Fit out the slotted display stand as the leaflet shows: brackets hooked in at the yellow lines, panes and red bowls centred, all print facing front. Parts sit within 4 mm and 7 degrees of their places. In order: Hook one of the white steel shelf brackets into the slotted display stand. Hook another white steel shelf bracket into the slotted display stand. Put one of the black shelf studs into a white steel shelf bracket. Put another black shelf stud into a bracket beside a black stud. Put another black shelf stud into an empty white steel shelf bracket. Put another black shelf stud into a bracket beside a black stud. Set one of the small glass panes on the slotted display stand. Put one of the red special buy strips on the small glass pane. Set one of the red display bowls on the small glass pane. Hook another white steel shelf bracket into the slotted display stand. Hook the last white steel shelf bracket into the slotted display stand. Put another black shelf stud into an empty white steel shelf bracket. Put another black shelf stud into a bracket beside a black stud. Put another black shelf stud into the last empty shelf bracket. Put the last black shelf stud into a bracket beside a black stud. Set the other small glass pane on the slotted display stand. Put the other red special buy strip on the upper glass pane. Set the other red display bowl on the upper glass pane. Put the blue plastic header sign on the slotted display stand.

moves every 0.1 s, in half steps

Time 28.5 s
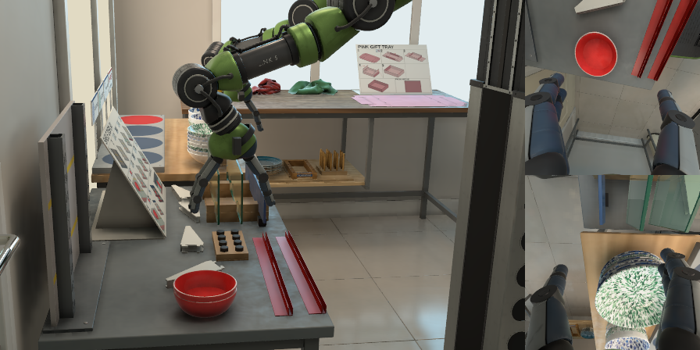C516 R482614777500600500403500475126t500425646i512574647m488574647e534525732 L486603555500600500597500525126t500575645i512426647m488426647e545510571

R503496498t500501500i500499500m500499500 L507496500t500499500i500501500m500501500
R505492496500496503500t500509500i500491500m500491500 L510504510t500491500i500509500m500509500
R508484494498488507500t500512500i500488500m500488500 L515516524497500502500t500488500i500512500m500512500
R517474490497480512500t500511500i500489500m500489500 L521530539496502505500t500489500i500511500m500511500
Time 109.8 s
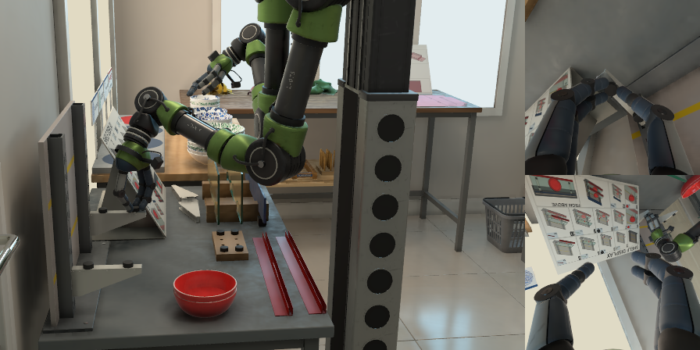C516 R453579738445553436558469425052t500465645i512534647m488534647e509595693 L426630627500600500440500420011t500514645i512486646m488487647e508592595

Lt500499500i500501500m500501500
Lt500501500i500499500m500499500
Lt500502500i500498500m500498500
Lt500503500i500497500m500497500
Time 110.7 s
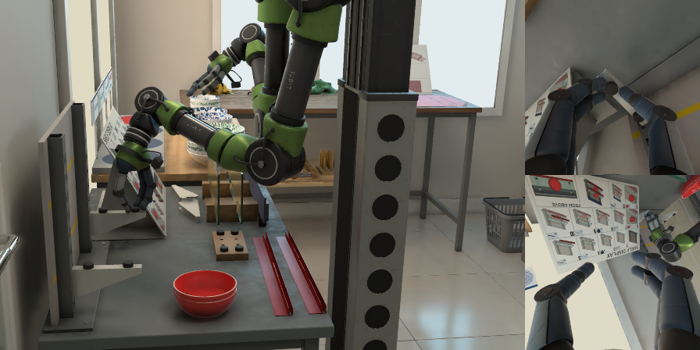C516 R453579738445553436558469425052t500465645i512534647m488534647e509595693 L426630627500600500439500420018t500518646i512483647m488483647e508592595

L503480498
L502474499
L502476499
L502484499
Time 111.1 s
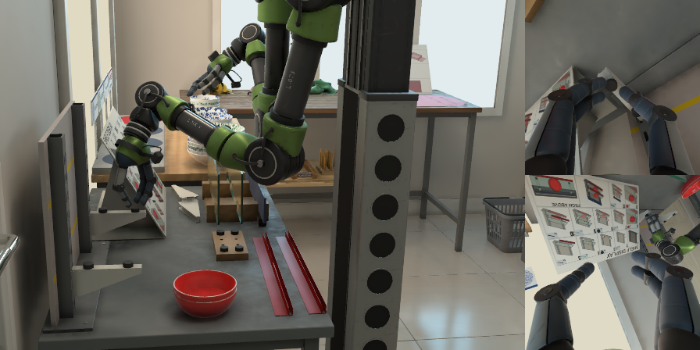C516 R453579738445553436558469425052t500465645i512534647m488534647e509595693 L426626627500600500439500420018t500518646i512483647m488482647e507592595

hold
hold
hold
L502496499
R503488498e500492500 L502490499e498492501
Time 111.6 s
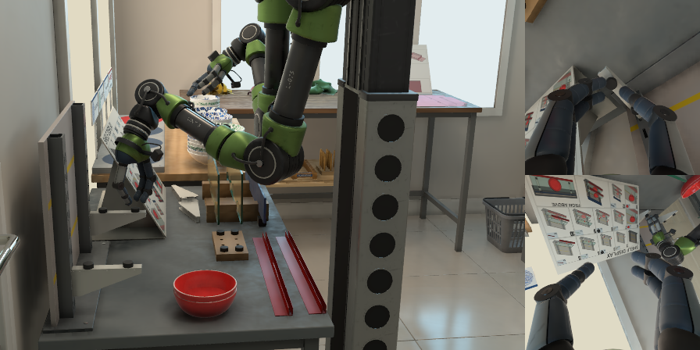C516 R453579738445553436558469425052t500465645i512534647m488534647e509595693 L426625627500600500440500420018t500518646i512483647m488482647e507592596

R503474498e500476500 L502474499e498476501
R502454499e500460503 L502456499e498460501
R502440499e498450507 L503440498e497450502
R503438498e498448507 L503438498e497448502
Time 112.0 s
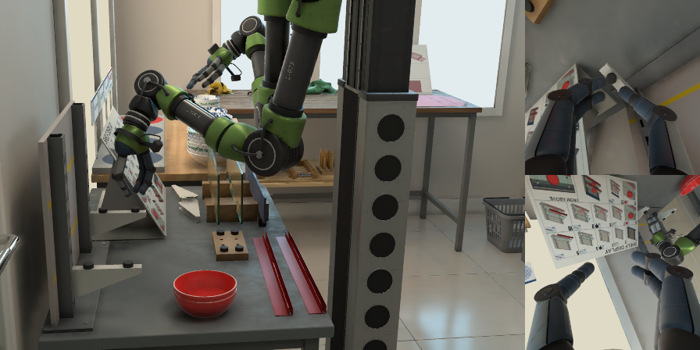C516 R453572738445553436558469425052t500465645i512534647m488534647e509589693 L426619627500600500440500420018t500518646i512483647m488482647e507586596

R503442498e498450504 L503442498e497448502
R503446498e498450501 L502448499e498450501
R502450499e500450500 L502450499e498450501
R502456499e501450494 L502456499e500450500
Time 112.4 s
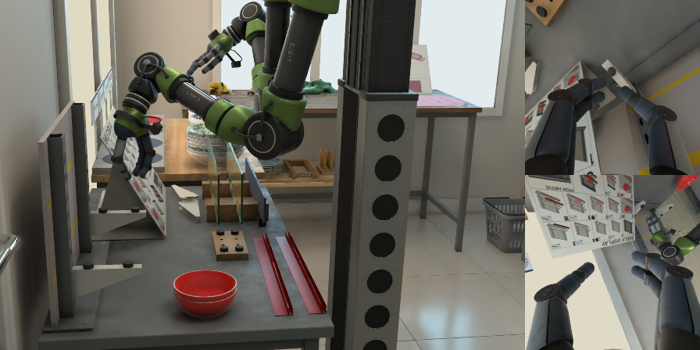C516 R453562738445553436558469425052t500465645i512534647m488534647e509580694 L426609627500600500440500420018t500518646i512483647m488482647e506577596

R502470499e503456490 L503470498e502458499
R503484498 L503486498
hold
hold
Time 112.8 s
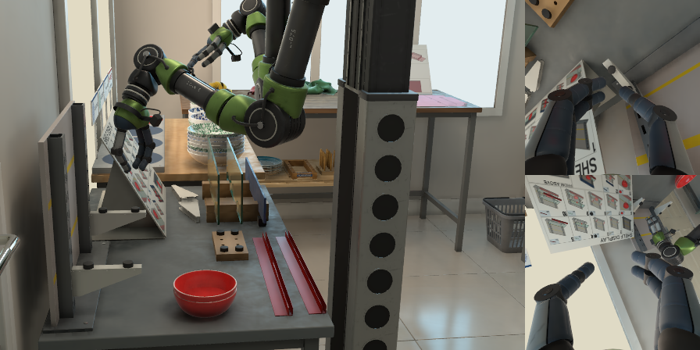C516 R453559738445553436558469425052t500465645i512534647m488534647e509575692 L426606627500600500439500420018t500518646i512483647m488482647e507572596

hold
hold
B497497502
B490489509
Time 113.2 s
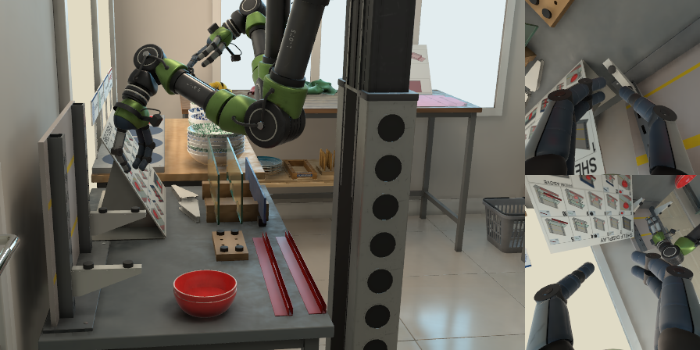C516 R453558738445553435558469425052t500465645i512534647m488534647e510575693 L426606627500600501440500420018t500518646i512483647m488482647e507572596

B480477518
B472466525
B466459530
B464457532
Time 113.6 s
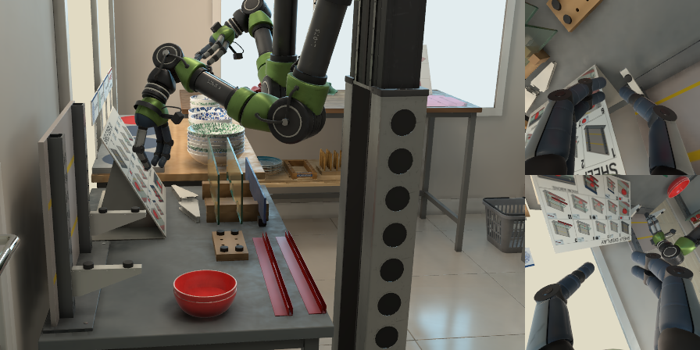C516 R457558748450553431564469430052t500465645i512534647m488534647e515575705 L438605635499600501446500416018t500518646i512483647m488482647e519572608

B465459531
B471465526
B480475519
B490488509
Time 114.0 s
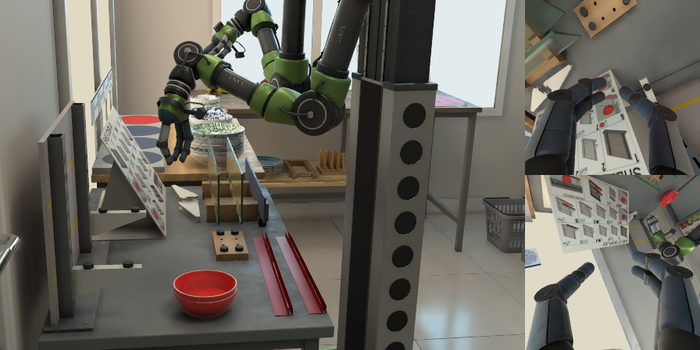C516 R458559758455553428569469435052t500465645i512534647m488534647e520575720 L448605645499600500452500412018t500518646i512483647m488482647e532572624

hold
hold
hold
hold
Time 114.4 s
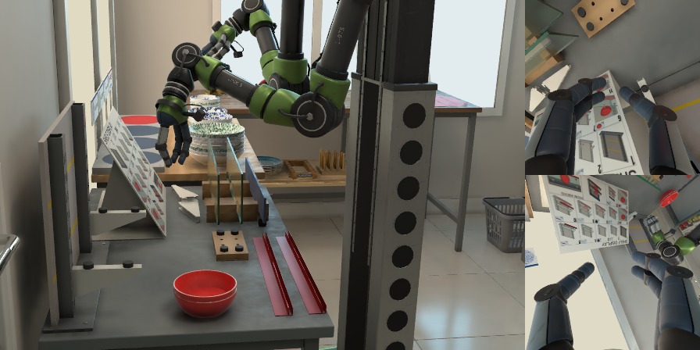C516 R457558756455553428569469434052t500465645i512534647m488534647e520575721 L447606642500600501452501412018t500518646i512483647m488482647e532572625

hold
hold
hold
hold
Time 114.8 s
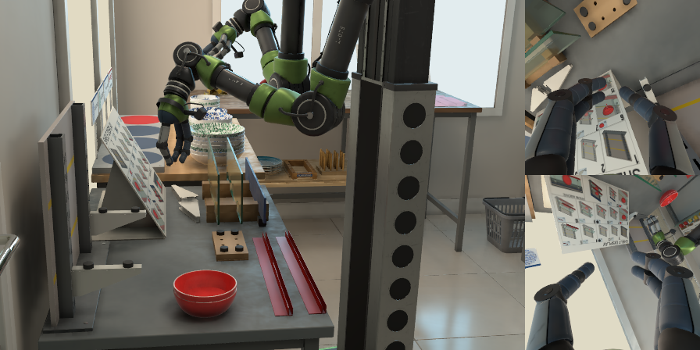C516 R458559758455553428569469434052t500465645i512534647m488534647e520575721 L447605644500600500452500412018t500518646i512483647m488482647e532572625

L501500494500500500500
hold
L503498500
hold
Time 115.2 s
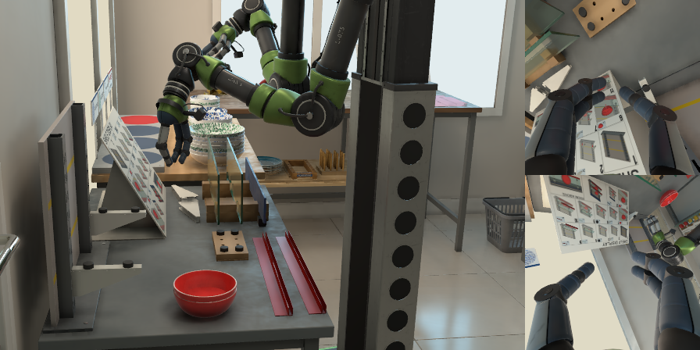C516 R458558757455553428569469434052t500465645i512534647m488534647e520575721 L447605644500600500452500412018t500518646i512483647m488482647e532572625

L504500502501498502500t500499500i500501500m500502500
L505502506506492501500
L507506517513486501500
L510508527521476502500
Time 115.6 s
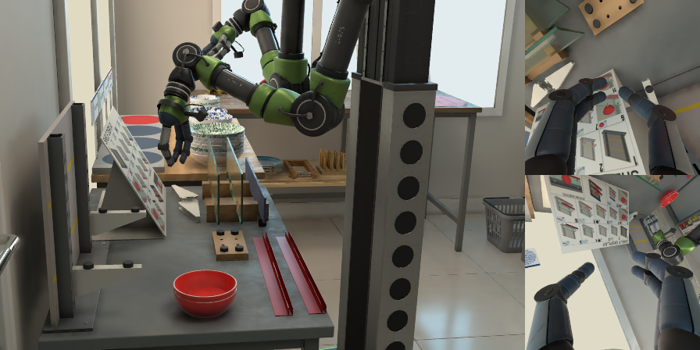C516 R458559757455553428569469434052t500465645i512534647m488534647e520575721 L448606645499600503456503410016t500517646i512484647m488484647e532572625

L513510538527470503500
L515512544530466503500
L516512545530464503500
L516512545530464503500
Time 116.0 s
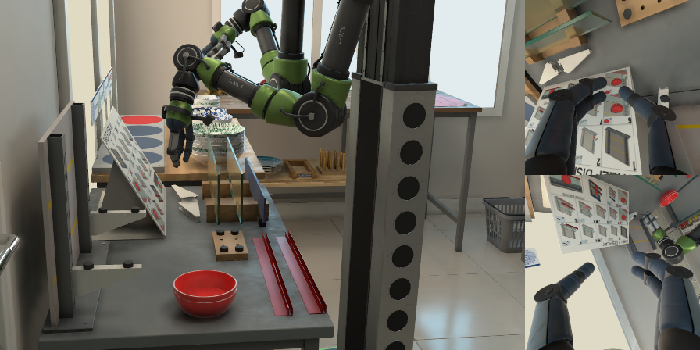C516 R458558757455553428569469434052t500465645i512534647m488534647e520575721 L450608654494598521476519405016t500517646i512484647m488484647e533572625

L516512545531464502500
L516512545531464502500
L516512545530464500500
L516510545530464500500
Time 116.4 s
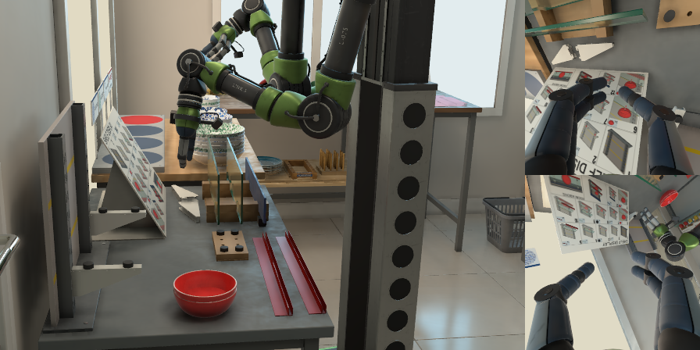C516 R458559757455553428569469434052t500465645i512534647m488534647e520575721 L452611663487592536497536407016t500517646i512484647m488484647e536573624

L517508547529462499500
L520504547529462499500
L520500547528462497500
L520498547528462497500
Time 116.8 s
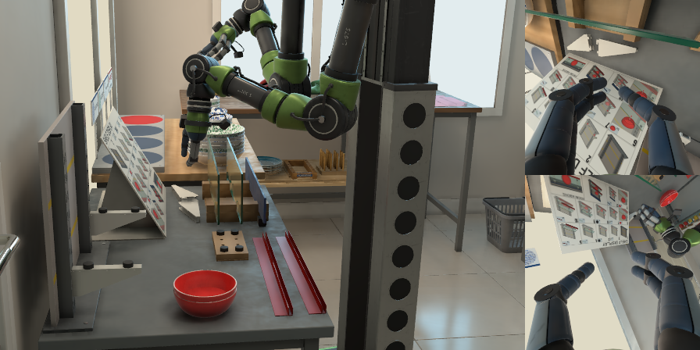C516 R458559757455553428569469434052t500465645i512534647m488534647e520575721 L454611672478585547519552416016t500517646i512484647m488484647e539573623

L520496547526462495500
L521494549527462493500
L524490549526462491500
L524486549524460489500
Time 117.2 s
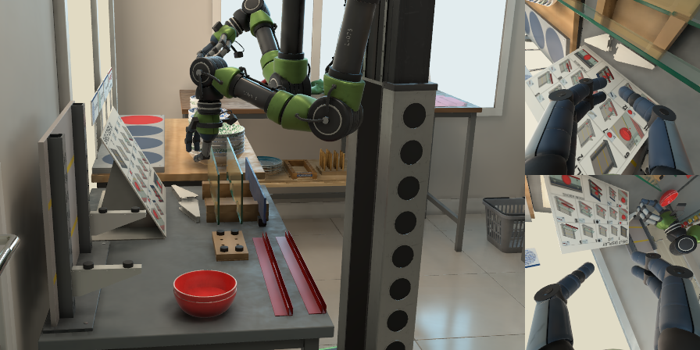C516 R458558757455553428569469434052t500465645i512534647m488534647e520575721 L458610681469578554539562432016t500517646i512484647m488484647e541574622

L526484548523460488500
L527482547522460486500
L529484546520462483500
L532484546519462481500
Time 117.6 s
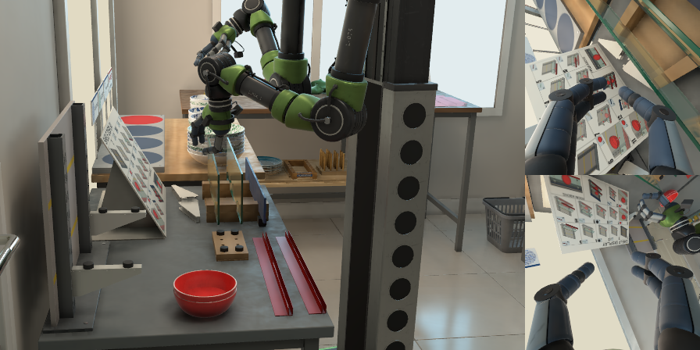C516 R458558757455553428569469434052t500465645i512534647m488534647e520575721 L462607689462575555559565452016t500517646i512484647m488484647e543574622

L533486545517462480500
L538492544515462477500
L539496543511464474500
L542500541509466471500
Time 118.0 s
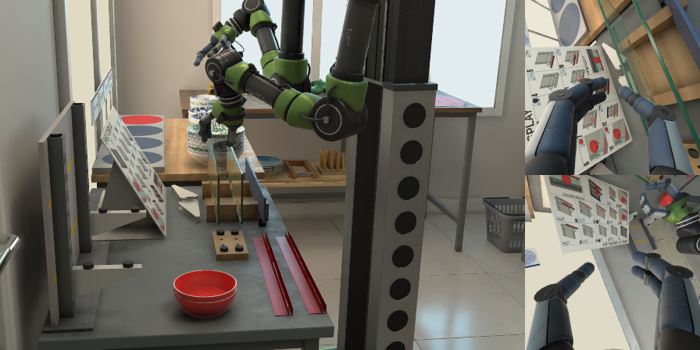C516 R458558757455553428569469434052t500465645i512534647m488534647e520575721 L468606698460576552577558474016t500517646i512484647m488484647e544574622

L543500538507466470500
L542500536506466468500
L542498536505466466500
L543498535504468465500
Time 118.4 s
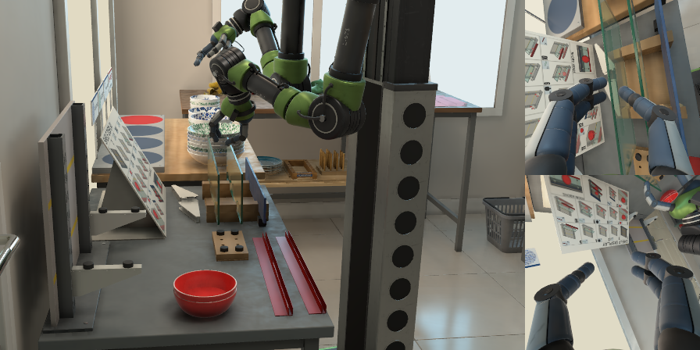C516 R458558757455553428569469434052t500465645i512534647m488534647e520575721 L475606704465582546590543493016t500517646i512484647m488484647e542574625

L542498534502470466500
L541498532501470464500
L539502529501472467500
L532512523500476470500
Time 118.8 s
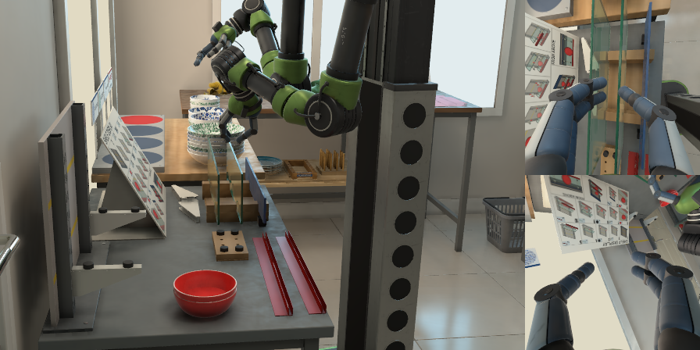C516 R458559757455553428569469434052t500465645i512534647m488534647e520575721 L482607710475588541597523511016t500517646i512484647m488484647e540573627

L525520517501482477500
L514530509
L507532502501496494500
L503522500
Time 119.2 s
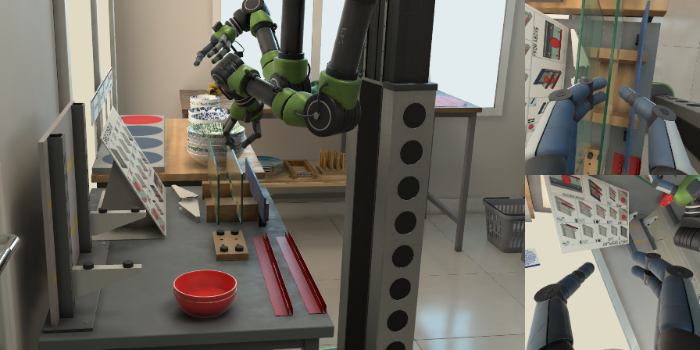C516 R458558757455553428569469434052t500465645i512534647m488534647e520575721 L484612712479589540597515517016t500517646i512484647m488484647e540573628

hold
L502502499
hold
hold
L492502493500498493500
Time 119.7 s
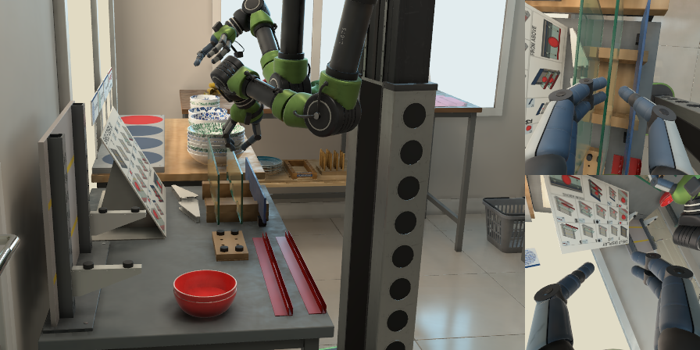C516 R458558757455553428569469434052t500465645i512534647m488534647e520575721 L484613712480589540597515517016t500517646i512484647m488484647e540573628

L484504489501498487500
L483514490501498487500
L488526491501500492500
L496548495
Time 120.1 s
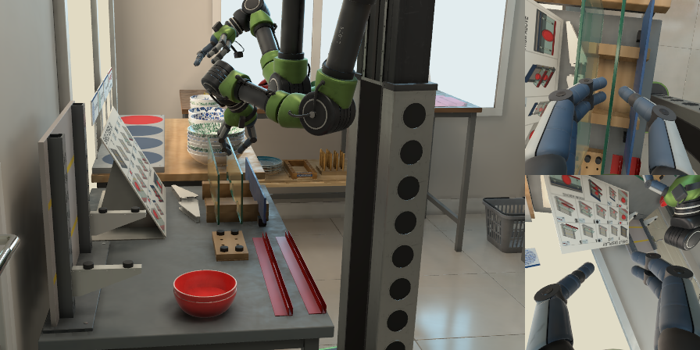C516 R458559757455553428569469434052t500465645i512534647m488534647e520575721 L482616711486591540598508517016t500517646i512484647m488484647e537572629

L500568497
L503582498
L503582498
L503568498500500500500
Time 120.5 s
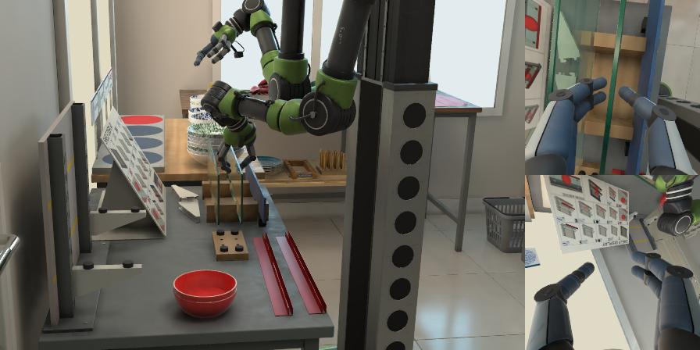C516 R458558757455553428569469434052t500465645i512534647m488534647e520575721 L482630710486591540598508517016t500517646i512484647m488484647e538573629

L503550498
L502526499
hold
L502502499
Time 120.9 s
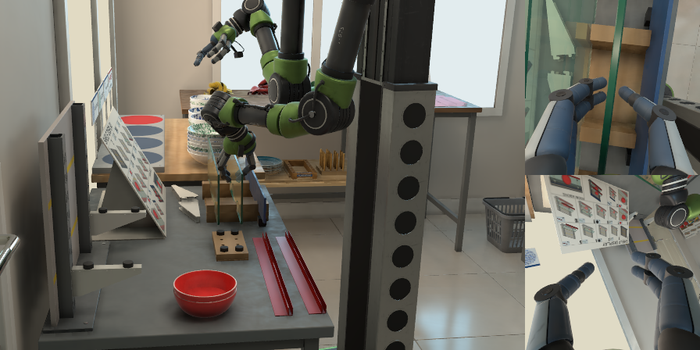C516 R458558757455553428569469434052t500465645i512534647m488534647e520575721 L482635710486591540598507517016t500517646i512484647m488484647e537572629

Lt500496500i500504500m500505500
Lt500495500i500505500
Lt500495500i500505500m500506500
Lt500495500i500505500m500506500
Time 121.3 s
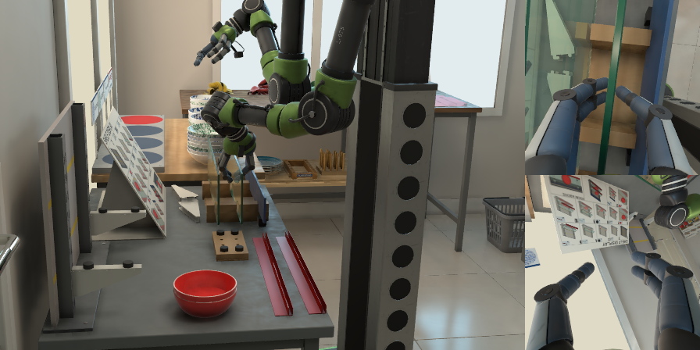C516 R458558757455553428569469434052t500465645i512534647m488534647e520575721 L482635710486591540598507517006t500512646i512488647m488490647e537572629

Lt500495500i500505500m500506500
Lt500497500i500505500m500506500
Lt500500499i500506499m500501499
Lt500489494i500508496m500510495
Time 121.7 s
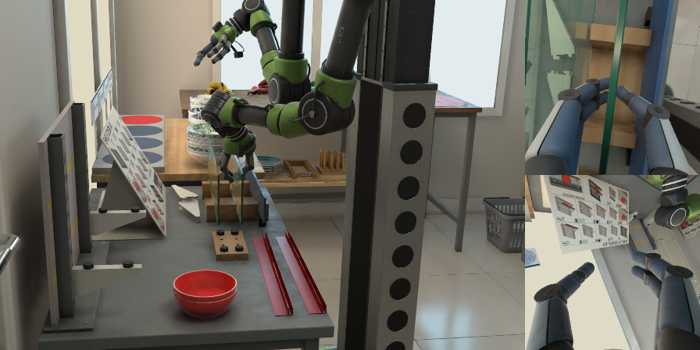C516 R458558757455553428569469434052t500465645i512534647m488534647e520575721 L482635710486591540598507517002t500512646i512493647m488492647e537572629

Lt500478488i500514492m500517491
Lt500471483i500519489m500522488
Lt500473484
Lm500522488
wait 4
L503494498
hold
hold
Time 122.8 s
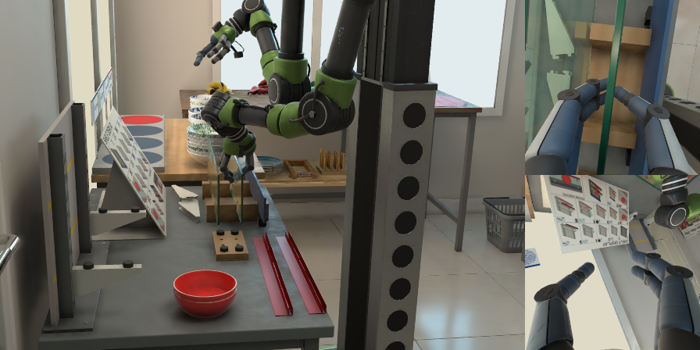C516 R458559757455553428569469434052t500465645i512534647m488534647e520575721 L482635710486591540598507517000t500509645i512493646m488493647e537572629

hold
L502474499
L502454499
L502434496
L504422489500500503500
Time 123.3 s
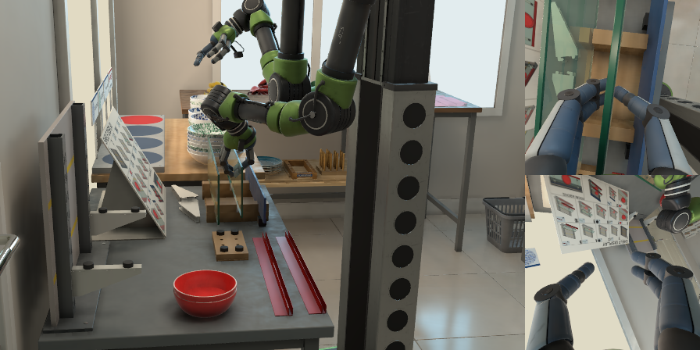C516 R458558757455553428569469434052t500465645i512534647m488534647e520575721 L482630710486591540598507517000t500509645i512493646m488493647e538573629

L509416468500500510500
L514416445500502517500
L522418419503502525500
L528418403503502530500
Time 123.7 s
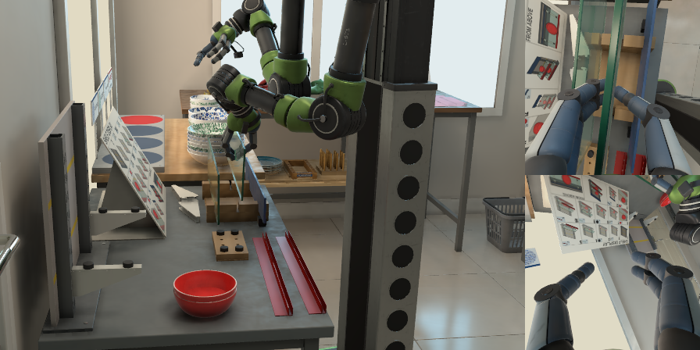C516 R458559757455553428569469434052t500465645i512534647m488534647e520575721 L483615702479589540597516517000t500509645i512493646m488493647e544574622

L530418393502502533500
L527422388501500534500
L520426386500500537500
L511432383500500537500
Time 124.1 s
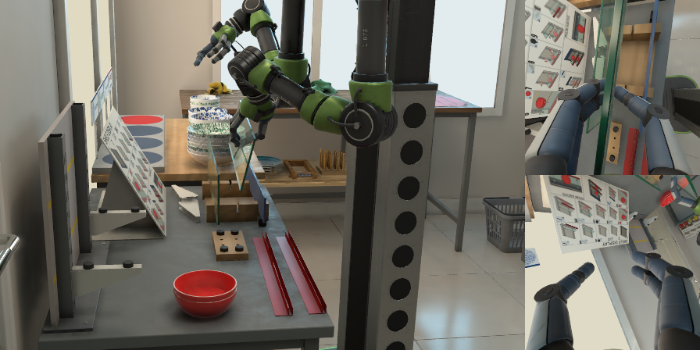C516 R458558757455553428569469434052t500465645i512534647m488534647e520575721 L487602683461582542592535516000t500509645i512493646m488493647e561574610

L494446380500500540500
L475464379499500543500
L458488379498502544500t500475485i500520489
L447508380498502544500
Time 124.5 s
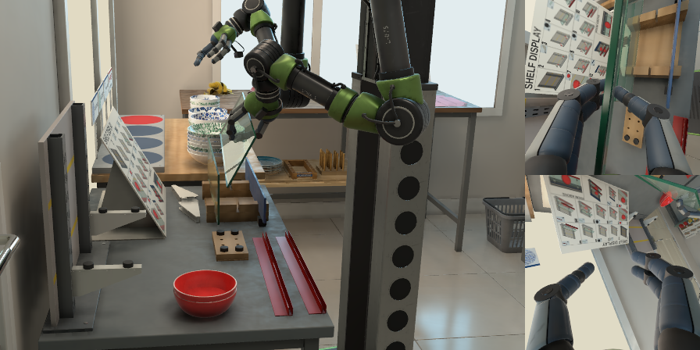C516 R458558757455553428569469434052t500465645i512534647m488534647e520575721 L483595662443570542581556516000t500509645i512493646m488493647e578571606

L441522382498500544500
L437532385496500542500
L437536385496498542500
L436536386496498542500
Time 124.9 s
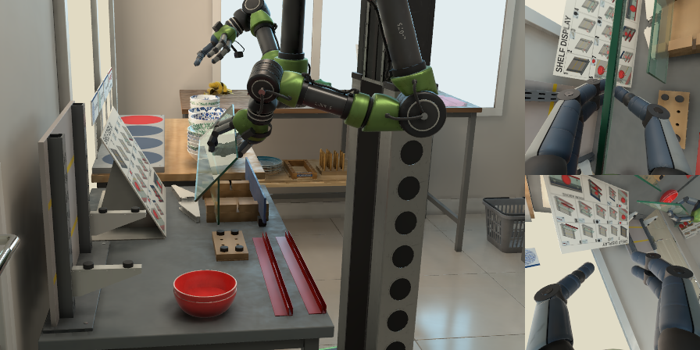C516 R458558757455553428569469434052t500465645i512534647m488534647e520575721 L472599642427554542564575515000t500509645i512493646m488493647e586568615

L437538385496498542500
L437538385495498544500
L442538381495498544500
L447536380494496546500
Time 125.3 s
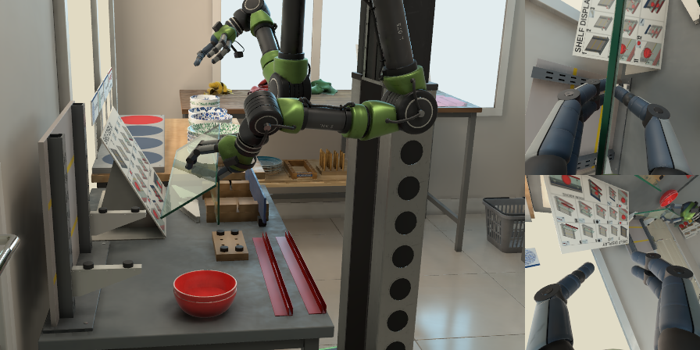C516 R458558757455553428569469434052t500465645i512534647m488534647e520575721 L461606623416534542543589514000t500509645i512493646m488493647e581570626

L455536382494494546500
L462534384493492548500
L467534388492490546500
L468536392490488544500
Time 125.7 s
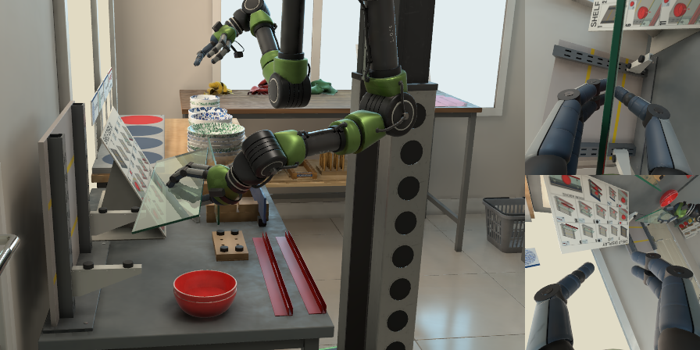C516 R458558757455553428569469434052t500465645i512534647m488534647e520575721 L453611602408510538516598511000t500509645i512493646m488493646e570572628

L461540410490488540500
L449542428489488536500
L430546455490490527500
L415550473491490519500
